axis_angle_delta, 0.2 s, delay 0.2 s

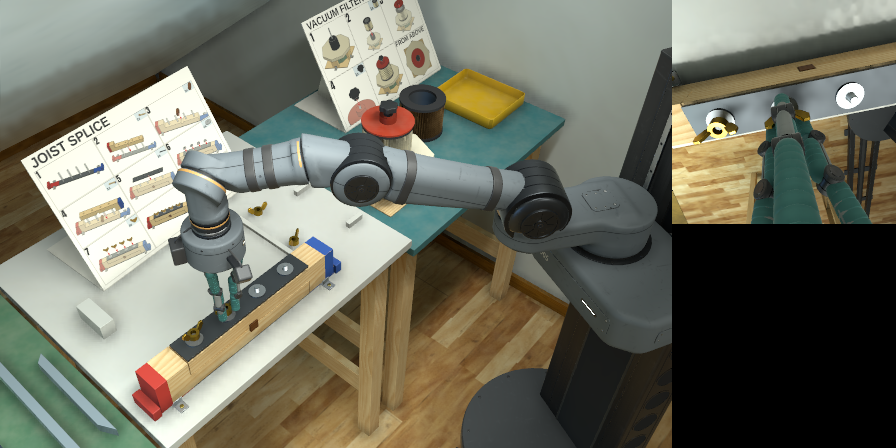R 703 -183 106, 0 0 -100, -52 -85 0, 20. Base. Camera 820 678 1107, -26 -68 -69, -93 37 -1

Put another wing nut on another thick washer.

position: 0.0 -0.1 -0.3; gripper: 4.4
base: 0.0 0.0 0.0
